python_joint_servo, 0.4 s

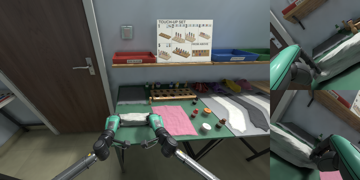R joints 12 37 -43 114 -36 -40 74, 513 -87 788, 58 16 -80, 79 10 60, 0, tips 14 52 119, 22 52 124, 4 58 126, -12 50 119, -28 51 109. L joints 13 38 -46 115 -40 -46 80, 507 99 786, 60 -11 -79, -80 3 -60, 0, tips 11 -50 117, 20 -38 121, 5 -63 123, -12 -47 121, -28 -88 110. Torso joints 231. Base. Head 0 28. Camera 153 0 1297, 81 0 -59, 0 -100 0
right.servo_j([0.215, 0.640, -0.758, 1.990, -0.623, -0.695, 1.292])
right.gripper.move(0.000)
right.move_thumb(0.014, 0.052, 0.119)
right.move_index(0.022, 0.052, 0.124)
right.move_middle(0.004, 0.058, 0.126)
right.move_ring(-0.012, 0.050, 0.119)
right.move_little(-0.028, 0.051, 0.109)
left.servo_j([0.223, 0.662, -0.803, 2.010, -0.694, -0.809, 1.398])
left.gripper.move(0.000)
left.move_thumb(0.011, -0.050, 0.117)
left.move_index(0.020, -0.038, 0.121)
left.move_middle(0.005, -0.063, 0.123)
left.move_ring(-0.012, -0.047, 0.121)
left.move_little(-0.028, -0.088, 0.110)
torso.move(0.231)
base.move(0.000, 0.000, 0.000)
head.move(0.002, 0.490)

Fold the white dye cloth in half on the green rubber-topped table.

right.servo_j([0.088, 0.618, -0.715, 2.001, -0.860, -0.634, 1.423])
right.move_thumb(0.020, 0.076, 0.103)
right.move_index(0.019, 0.033, 0.114)
right.move_middle(0.005, 0.043, 0.119)
right.move_ring(-0.012, 0.051, 0.120)
left.servo_j([0.121, 0.654, -0.793, 2.018, -0.911, -0.787, 1.526])
left.gripper.move(0.001)
left.move_thumb(0.019, -0.065, 0.107)
left.move_index(0.018, -0.026, 0.113)
left.move_middle(0.005, -0.061, 0.122)
left.move_little(-0.027, -0.089, 0.110)
